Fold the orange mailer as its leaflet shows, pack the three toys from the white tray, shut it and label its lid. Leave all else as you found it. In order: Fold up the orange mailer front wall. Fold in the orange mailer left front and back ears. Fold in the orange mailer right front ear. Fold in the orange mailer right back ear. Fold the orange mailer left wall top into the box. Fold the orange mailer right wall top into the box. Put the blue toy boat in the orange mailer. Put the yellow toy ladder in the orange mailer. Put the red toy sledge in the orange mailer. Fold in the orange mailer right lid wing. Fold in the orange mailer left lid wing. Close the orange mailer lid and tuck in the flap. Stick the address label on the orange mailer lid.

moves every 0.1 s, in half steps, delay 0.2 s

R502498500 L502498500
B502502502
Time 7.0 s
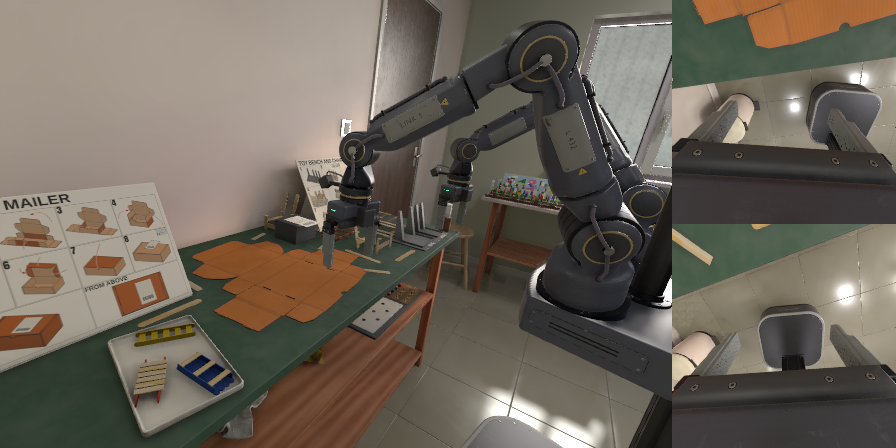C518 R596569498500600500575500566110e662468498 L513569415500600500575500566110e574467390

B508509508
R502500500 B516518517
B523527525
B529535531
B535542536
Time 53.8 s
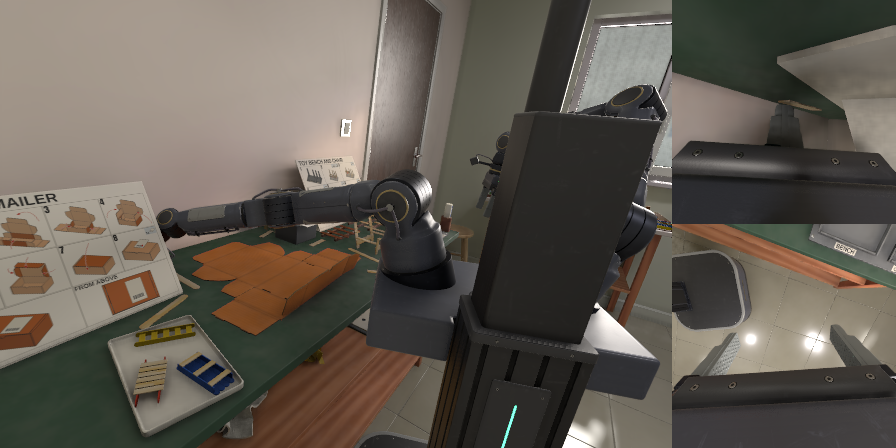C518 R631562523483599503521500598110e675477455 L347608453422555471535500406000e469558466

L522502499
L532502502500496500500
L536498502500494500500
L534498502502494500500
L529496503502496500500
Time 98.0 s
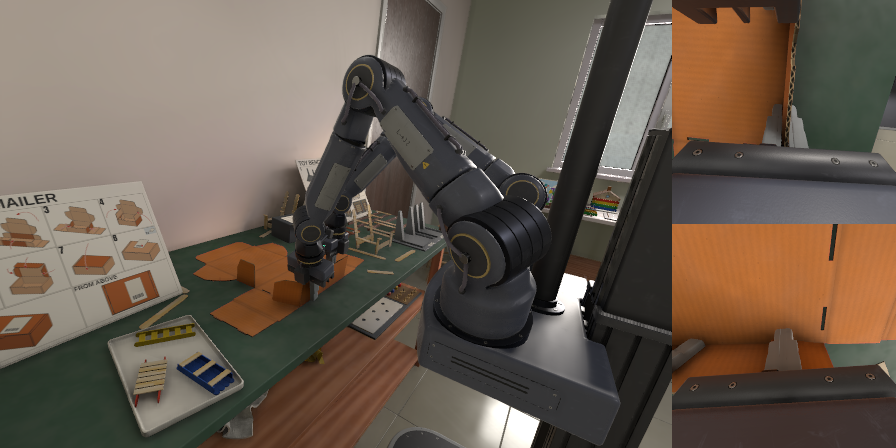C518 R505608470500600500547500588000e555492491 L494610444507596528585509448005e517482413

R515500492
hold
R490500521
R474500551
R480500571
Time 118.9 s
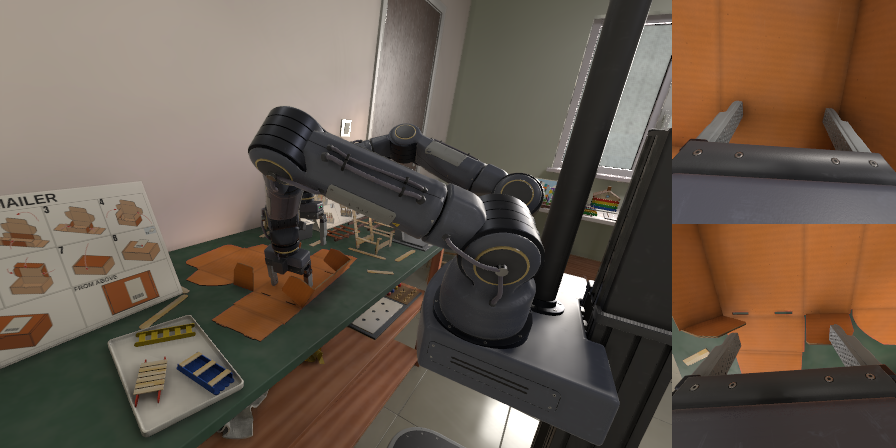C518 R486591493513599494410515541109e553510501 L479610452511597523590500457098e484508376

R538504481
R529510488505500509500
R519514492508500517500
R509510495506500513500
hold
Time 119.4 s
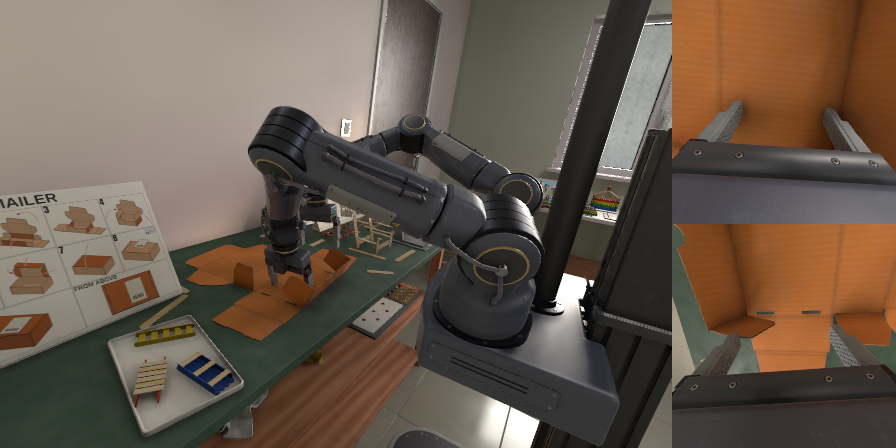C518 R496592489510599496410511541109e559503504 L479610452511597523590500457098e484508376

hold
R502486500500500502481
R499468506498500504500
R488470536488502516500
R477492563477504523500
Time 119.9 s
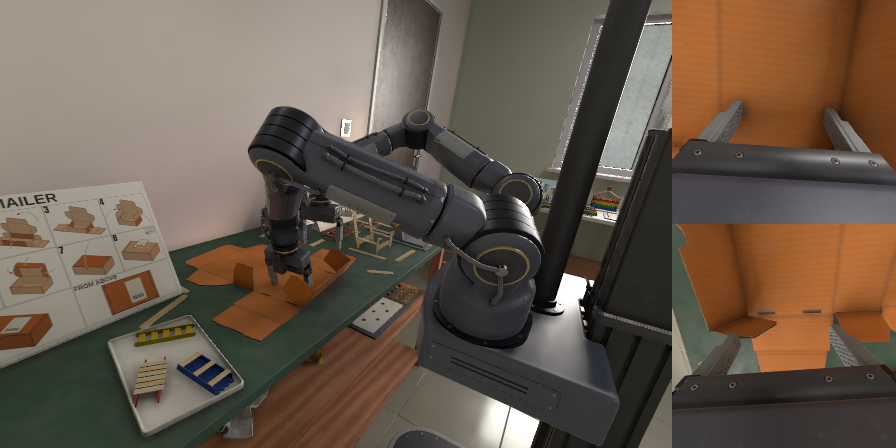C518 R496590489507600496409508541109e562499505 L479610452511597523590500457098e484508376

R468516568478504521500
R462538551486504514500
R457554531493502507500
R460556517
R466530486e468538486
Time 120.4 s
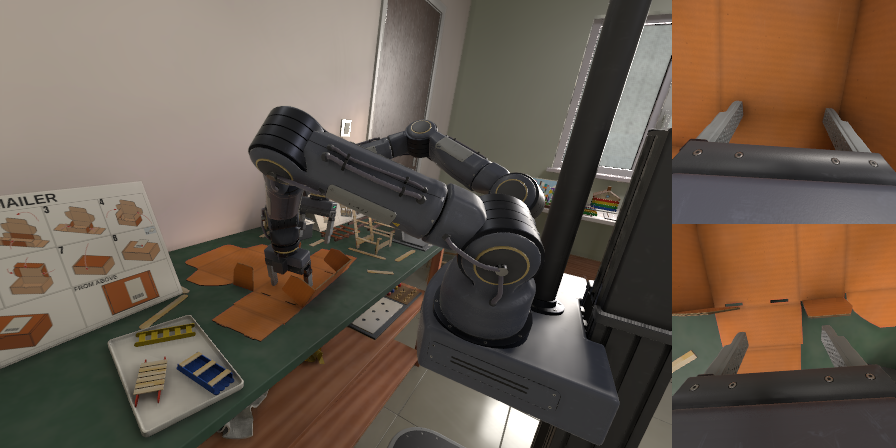C518 R488593503492598481410501544090e567506514 L479610452511597523590500457098e484508376

R473502461e476512481
R476496449e477504479
R478506448e475506477
R478520450
R481534456
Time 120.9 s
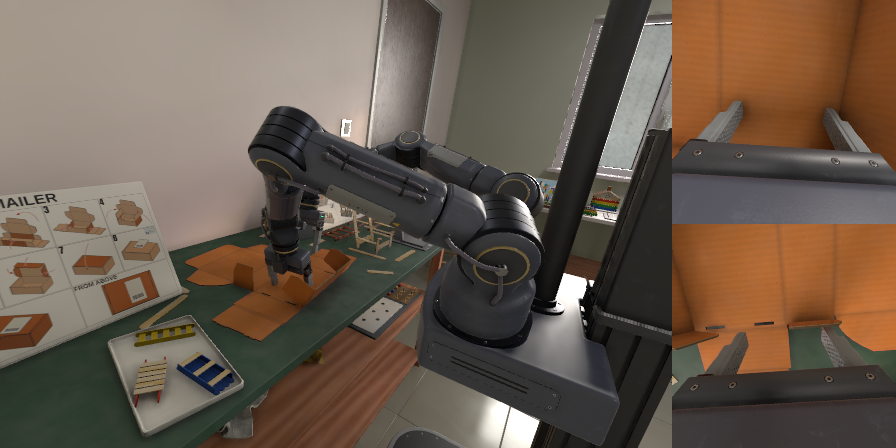C518 R480599496491598481410500544090e559514510 L479610452511597523590500457098e484508376

R486544465
R491546475
R496532486
R497514494
R502508498
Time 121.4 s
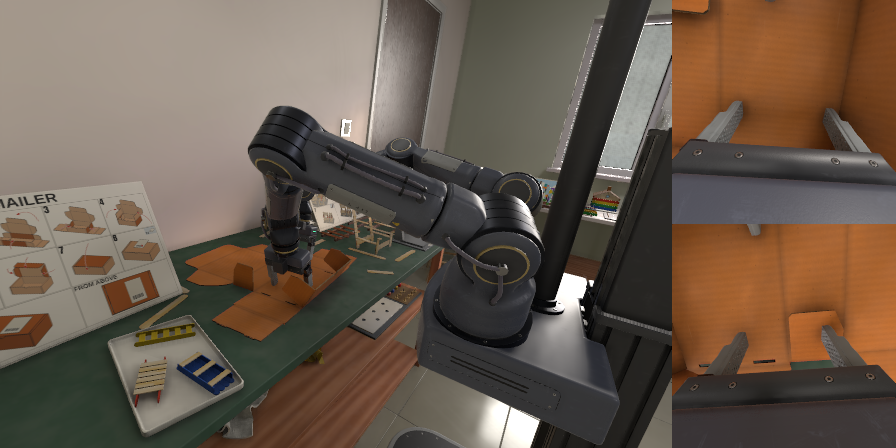C518 R476609487491598481410500544090e553520505 L479610452511597523590500457098e484508376

R504504500
R507480509
R513454521
R520446536
R526458545
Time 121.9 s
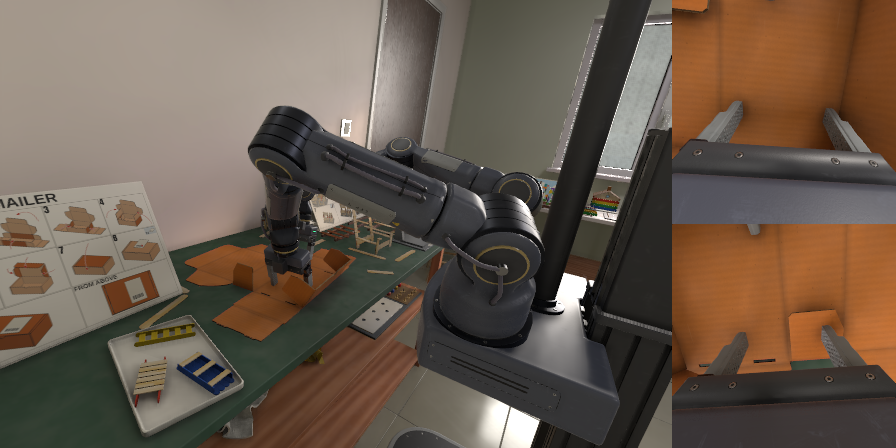C518 R476606488491598482410500544090e553519505 L479610452511597524591500458098e484508376

R527472555
R523488558500500500519
R493504545
R461514529502500500500
R462520503509500495500
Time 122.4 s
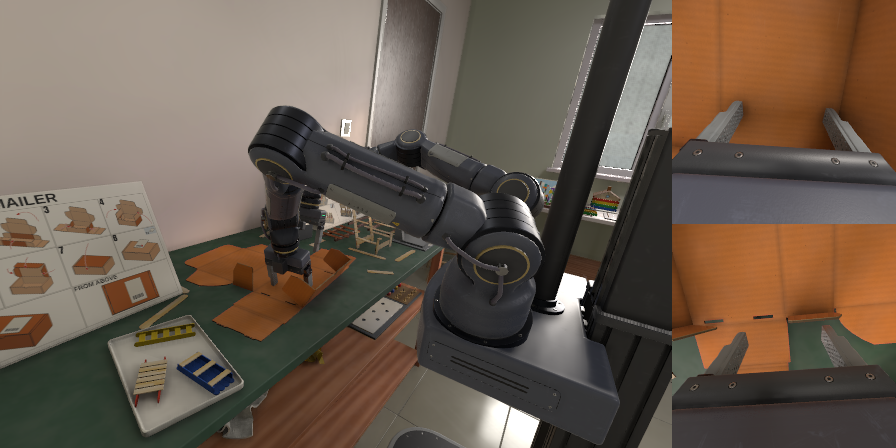C518 R481599501491598481410500544090e560514511 L479610452511597523591500458098e484508376

R480524486519500492500
R493522479525500491500
R498520480525500489500
R500512486515500492500
hold
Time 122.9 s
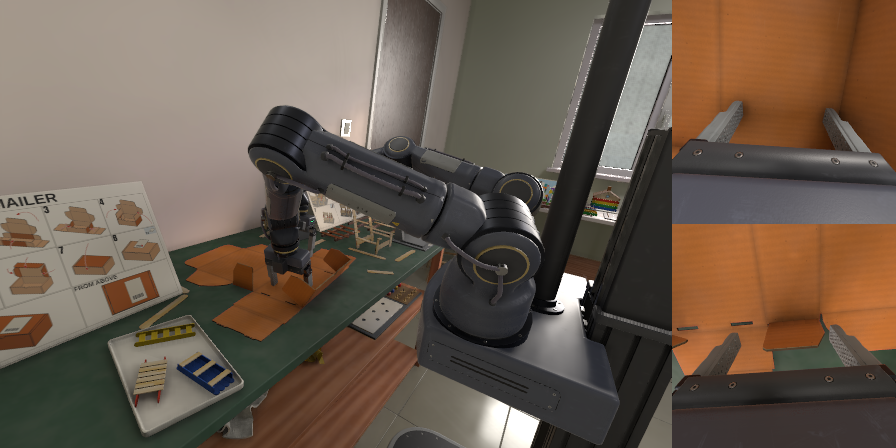C518 R475605501498600495410500544109e551519502 L479610452511597524591500458098e484508376

hold
R502500500
R504500498
R509500495e507502509
R517496492500498500500
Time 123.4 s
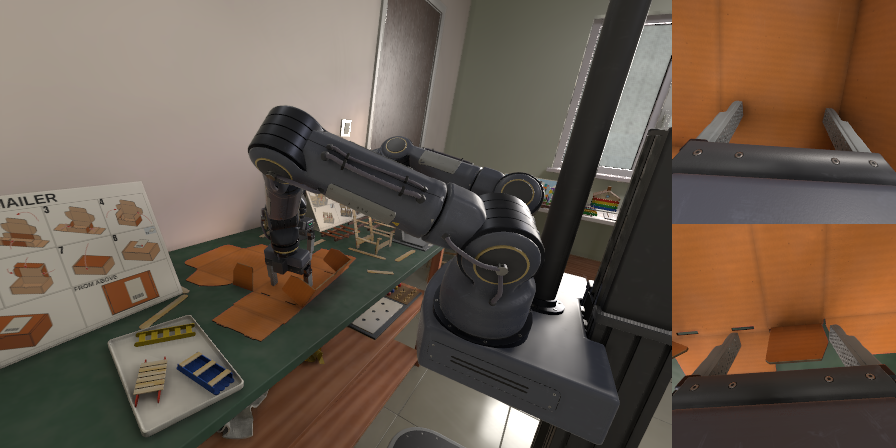C518 R475606499500600500410500544109e548519498 L479610452511597524591500458098e484508376

R517484492500498496500
R519470490497498492500
R523462487495500489500
R527462489494500487500
R519476490
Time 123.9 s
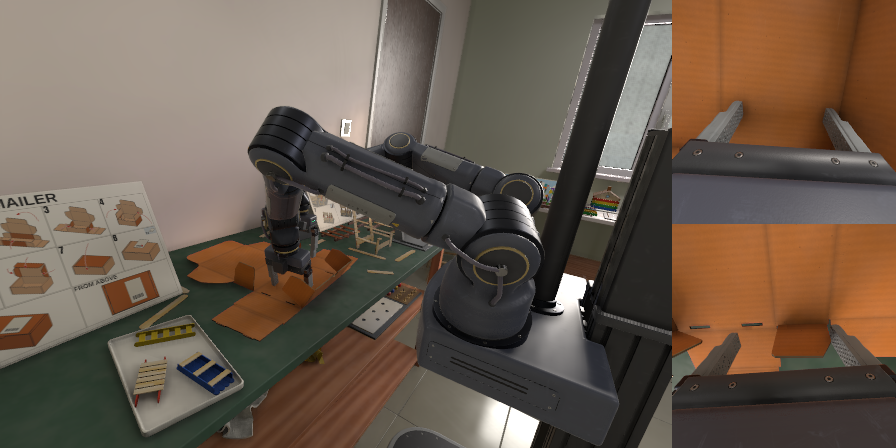C518 R478601498503600499410503543109e550516500 L480610452511597523590500456098e484508376

hold
R507502495498500496500
hold
R508502497498502496500
R510500497498510496500
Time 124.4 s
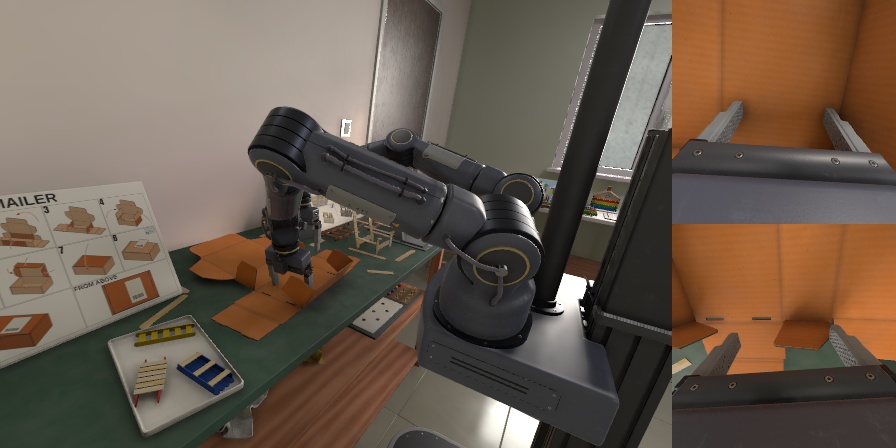C518 R480597497507600497410508543109e551513500 L480610452512597523590500455098e484508375

R514496496498520496500 L500516498500494500500
R521488491497516494500
R527484487495506491500
R521488489
L498518496
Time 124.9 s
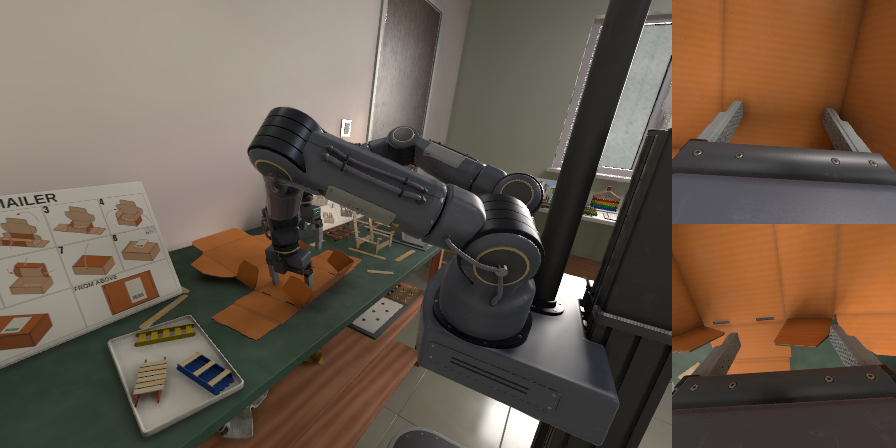C518 R483595496508600495415510551109e552512501 L480610452512597523589500455098e484508375

hold
hold
R494512501502496502500
R483520506505494507500
R477524509505492509500
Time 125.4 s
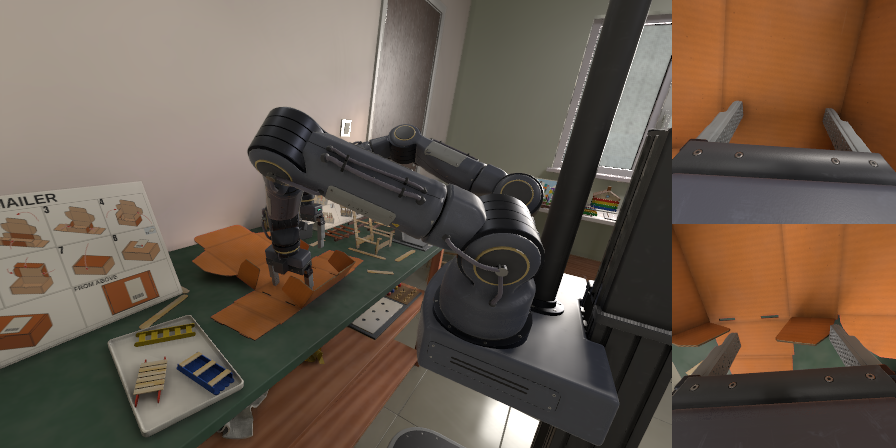C518 R484594496509599494415511551109e553510501 L480610452512596523589500455098e484508375

R477528511505492509500 L498514496498492500504
R479532511505496509500 L498498496
R487534508503500508500 L502484500500496500500
R496522502 L513480523508500497500
L526488545515504492500
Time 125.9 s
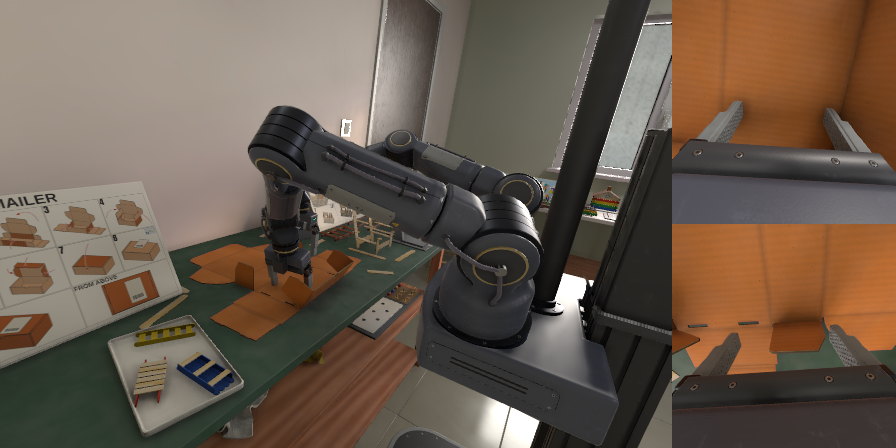C518 R478602498501600500412501547109e551514500 L479610452511597523590500457101e484508375

L529498555519506490500
L527502555519506492500
L518510532511504495500
L510516513
L504520503
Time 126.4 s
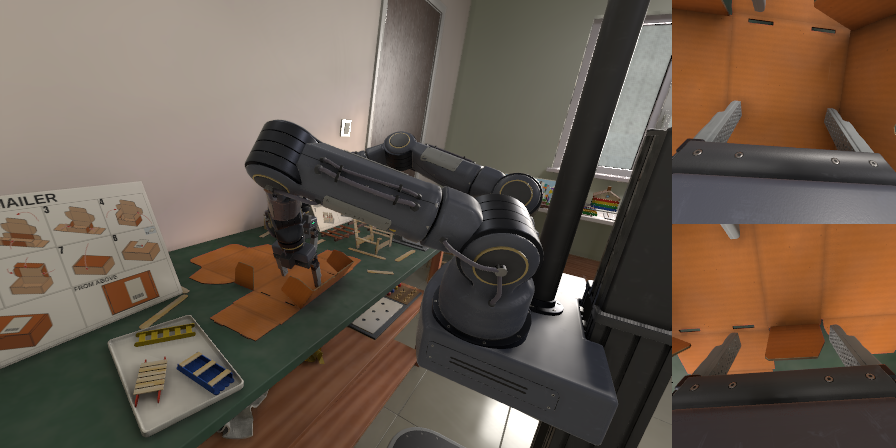C518 R477604499500600500412500547109e550516500 L486608464519592535588500453102e482512377

L504522502
L504522498498500500500
R500502500 L504522498
hold
hold
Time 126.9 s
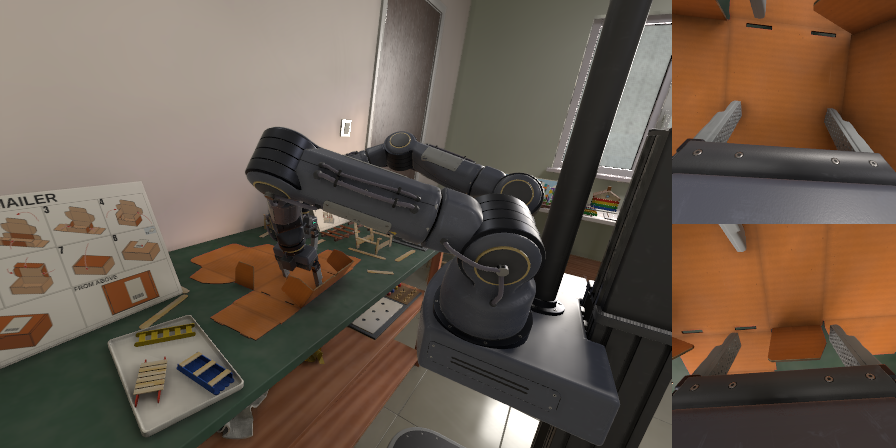C518 R478604499500600500412500547109e550516500 L486610465519591537588500453102e482515378

R508494501500504500500
R514492500500510500500
R520492498
R523492493
R529482490498500496500
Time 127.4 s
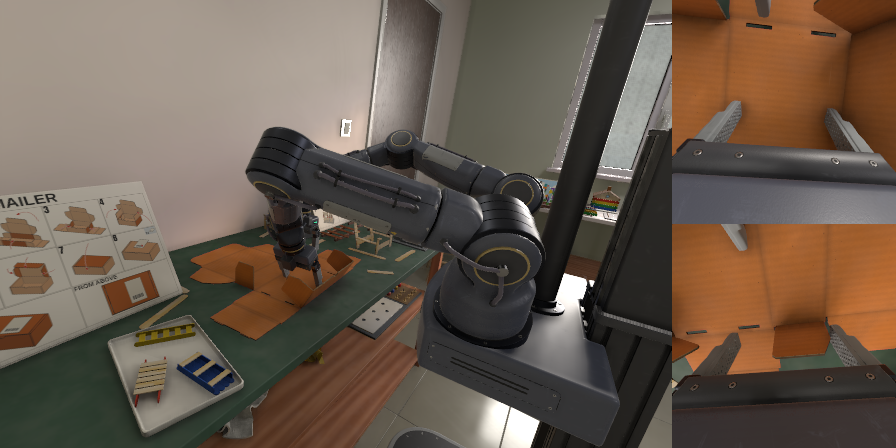C518 R479603498500600500414500551109e551514501 L486610465519591536588500453102e482515378

R531472486495500491500
R534468482492500487500
R534470480492500487500
R526482485
hold
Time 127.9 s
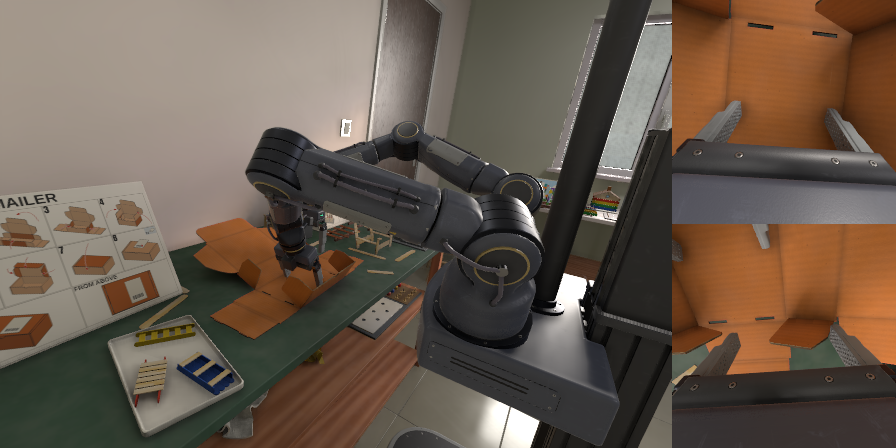C518 R485596496504600497414505551110e555508503 L486610465520591536587500451102e482515378

hold
hold
R519492490495500491500e501508506
R532484482492500485500
R540486479492498485500
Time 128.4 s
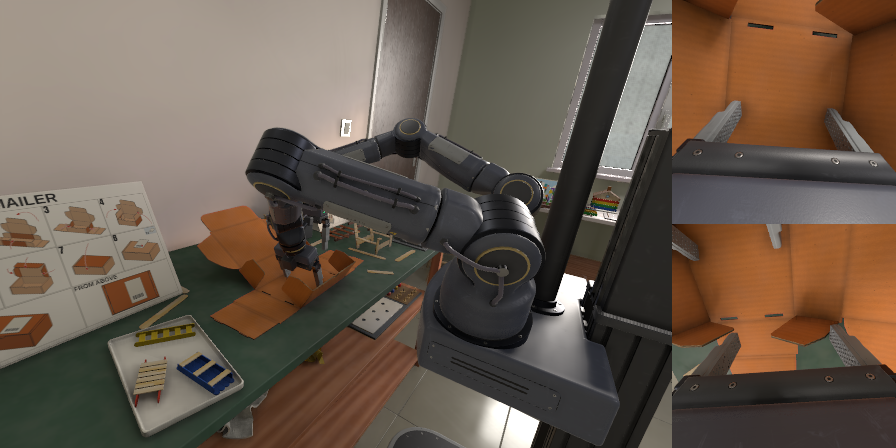C518 R487594495506600496415507551109e556506503 L486610465520591536587500451102e482515378

R542492477493498489500
R542500477495498493500
R538506477
R536510480497498494500
R534514482498498496500
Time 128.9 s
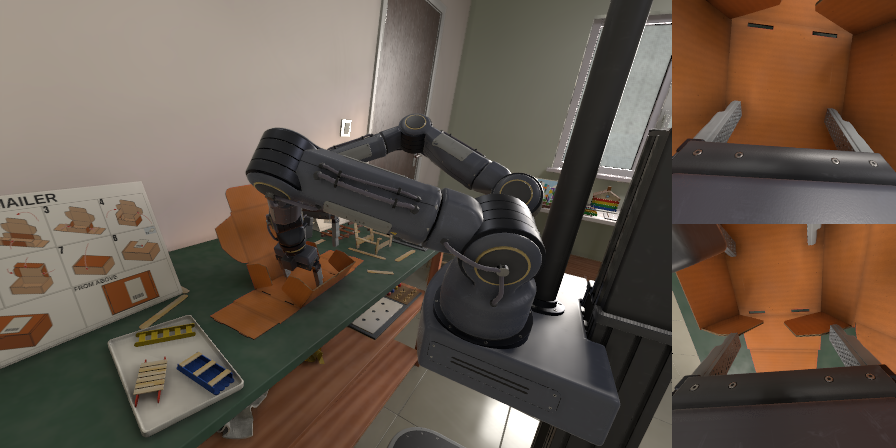C518 R496590490513599492415515550109e559502505 L486610465520591536587500451102e482515378

R525518487500498502500
R513520492505498507500
R507518495503498506500
hold
hold
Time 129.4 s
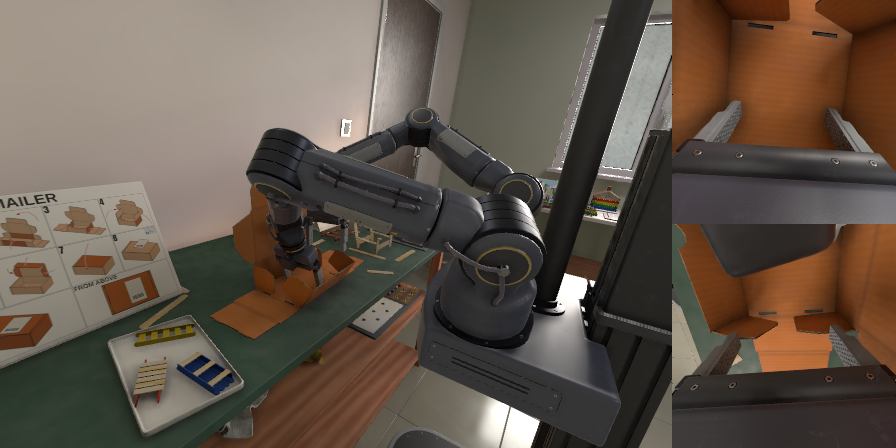C518 R501592487507600496414508550109e563498506 L486610465520591536587500451102e482516378

R500518500500500498484
R496520502500502500476
R497522504
R498524504500500498467
R498526504500500498500
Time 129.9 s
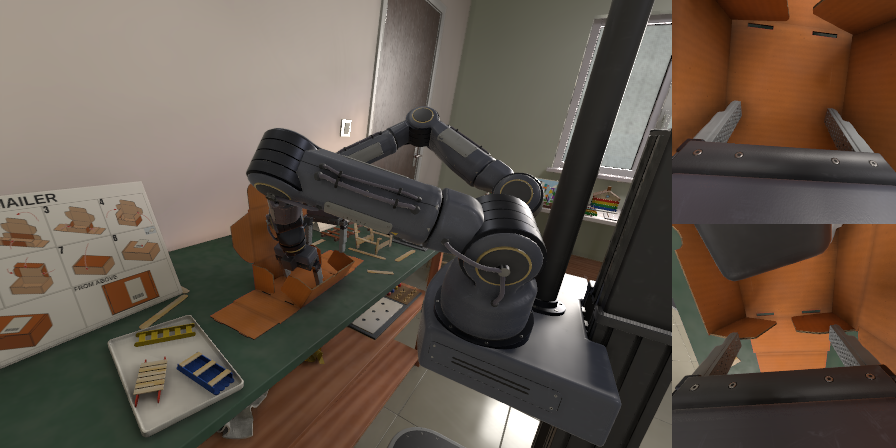C518 R500592487506600496414507551108e564497506 L486610465520591536587500451102e482516378

R500524502500500498470
R500520502500500500500
R498518504502500504497
R498518504503500506500
R500518502503500506500
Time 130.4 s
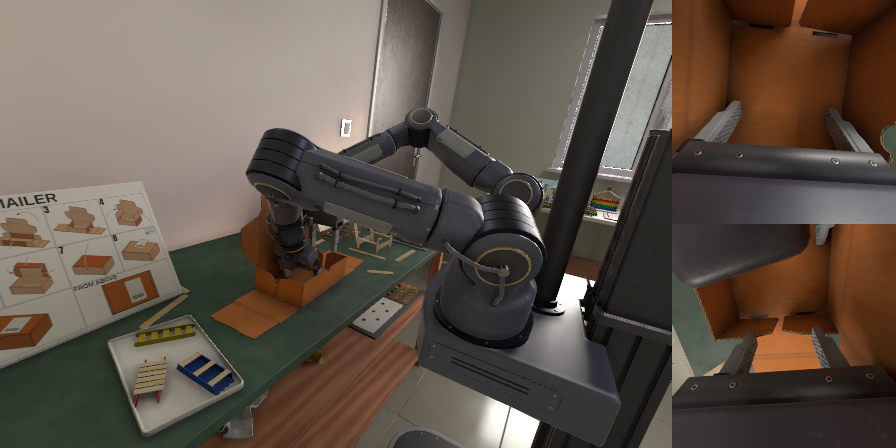C518 R498594488503600498414504551065e563498506 L486610465520591536587500451102e482516378

R502518502502500504500
hold
R506518499
hold
L497514494498496500460
R506520499500500496500 L490478481498496500460
R504522500 L479432462498496500460
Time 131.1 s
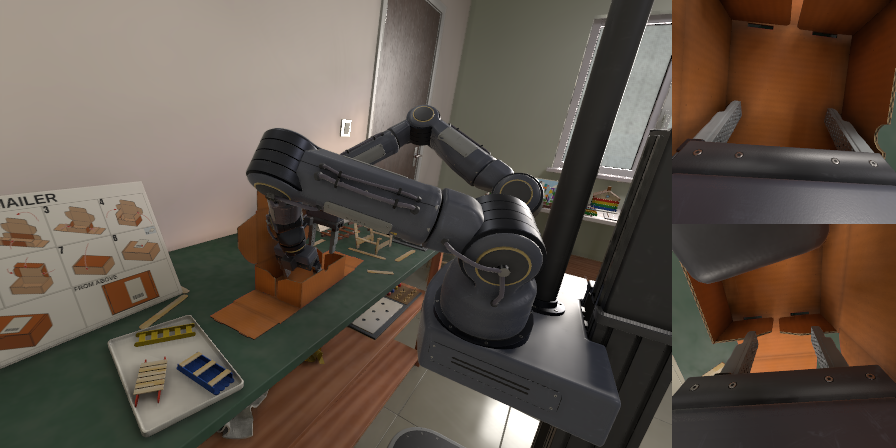C518 R497594489498600501414498551065e564496506 L486610465520591536587500451102e482516378

L478400450e512440436
R506524499 L477404442498498500460e516446430
L472420433496490498460
L466436421494478497460
L464464416485450496460
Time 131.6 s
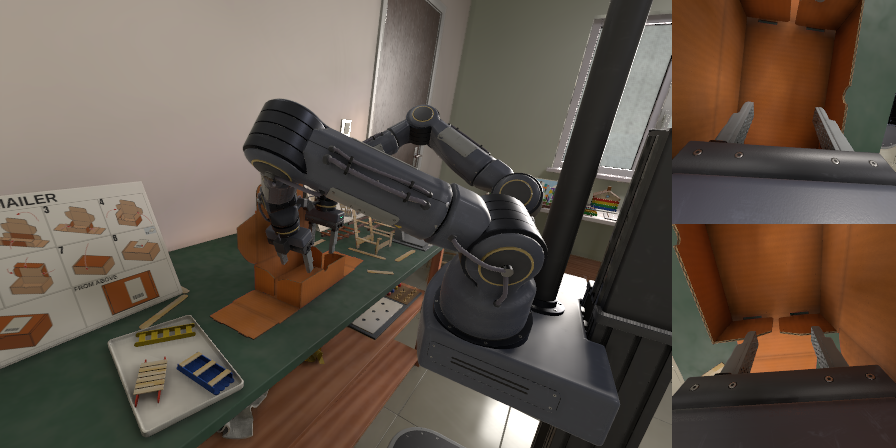C518 R497594489498600501414497551064e564496505 L481592455519591536589500453065e484504366

L457484412475422493460
L458496414473410491461
L456502415473408491500
L449508411473410493500
L441516410473414493500e509486511
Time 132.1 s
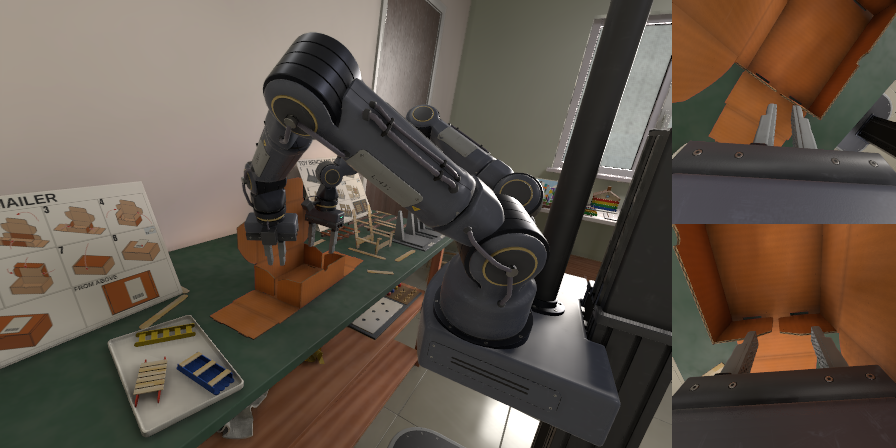C518 R497594489497600501414497551064e564496505 L470583433506596528599492506010e494487355

L437526415475418493500e493506513
L436536419475422493500
L448556438481444496500
L465576460490468499500
L482588482496486498500
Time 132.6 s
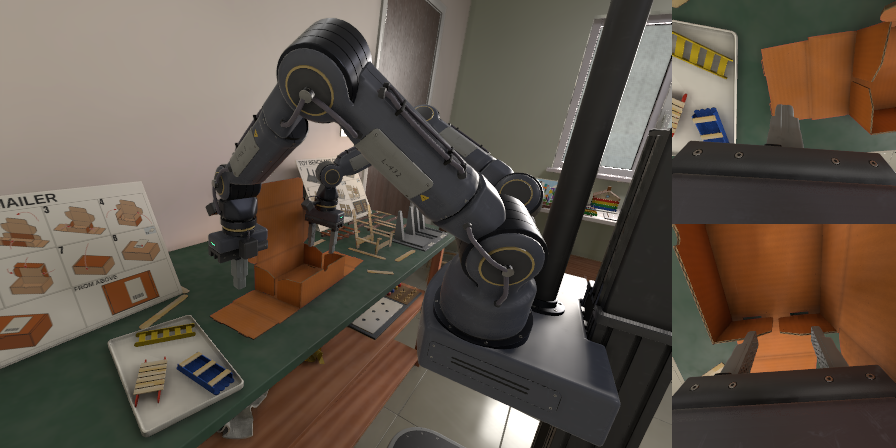C518 R497594489497600501414497551064e564496505 L454589409500600505563497578000e495484359

L494588497
L500554502
L502518500
L500500500500500502500
hold
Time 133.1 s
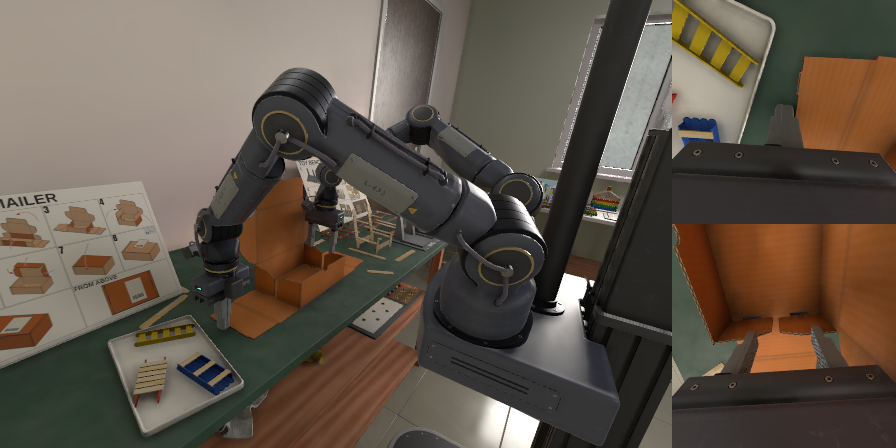C518 R497594489497600501414497551064e564496505 L449610404501600500551500586000e488497363

hold
L500506502
L500512504
L501510506
L503502508
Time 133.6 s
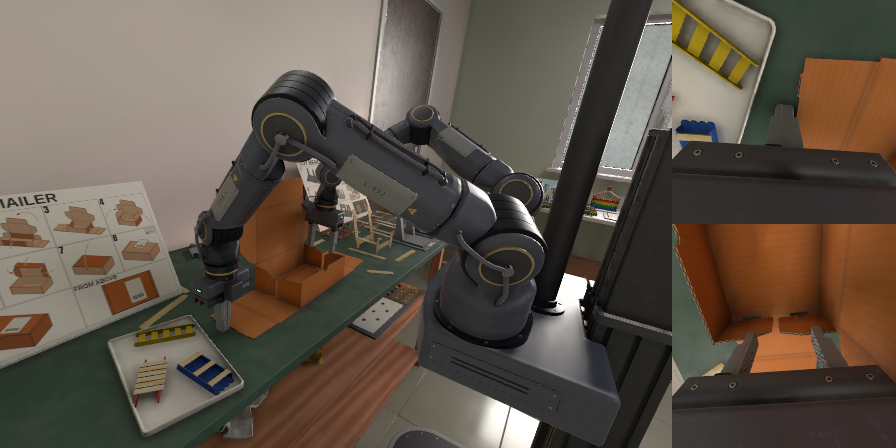C518 R497594489497600501414497551064e564496505 L448611404500600500551500586000e487497364

L507500511
L510498515
L508492513
L507486509502502498500
L507482509513500492500
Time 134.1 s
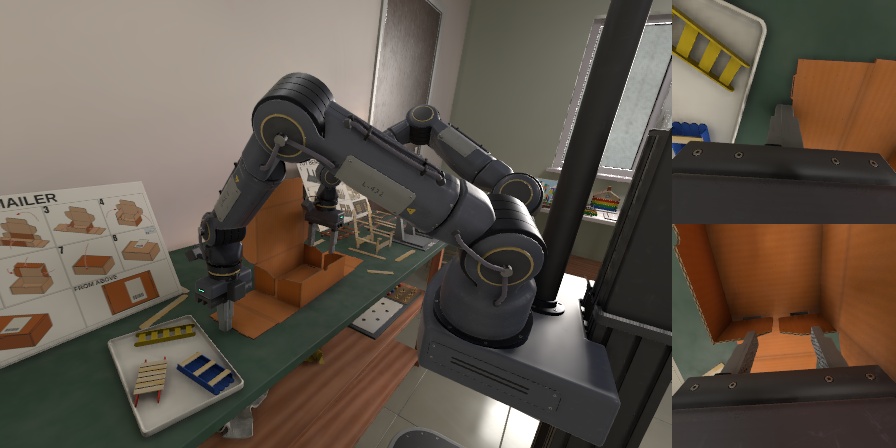C518 R497594489497600502414497551064e564496505 L449611406500600499551500586000e487498365

L507478511525500487500
L508472513530500482500
R508522497 L510466517534500480500
L515464524534500482500e499524440
L518462532534500482500
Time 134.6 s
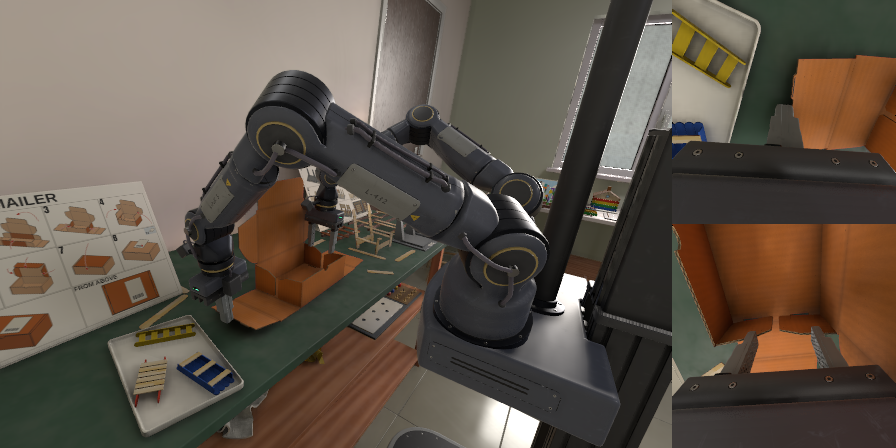C518 R497594489498600502414497551064e564496505 L450606407510598516550481585000e487498357

L523468538532502482500
L525478541528502483500
L527490543523500487500
L527504543513500492500
L522522534
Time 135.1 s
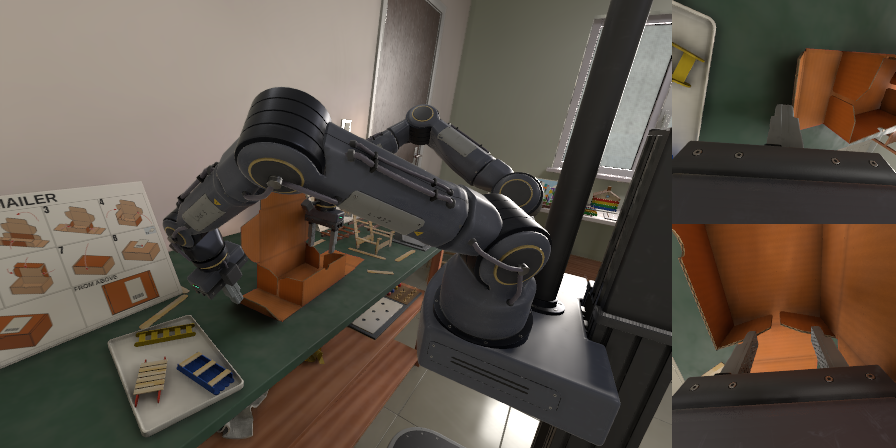C518 R497594489498600502414497551065e564496505 L454597415525587542545451575000e487504345

L515530522500500500500
L510530513498500502500
L507524509498500502500
L507520505498500500500
hold
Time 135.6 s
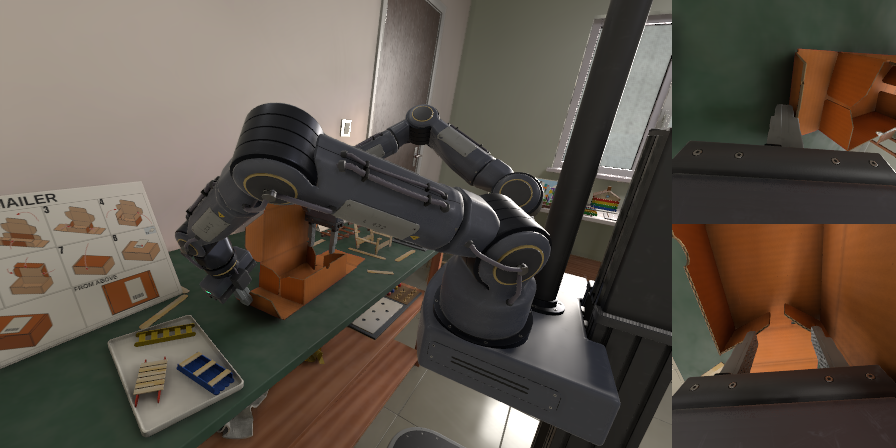C518 R497594489498600502414497551065e564496505 L458603421526586544544449574000e485508346

hold
hold
L502496498505500495500
L497480490511500493500
L497476494513500492500
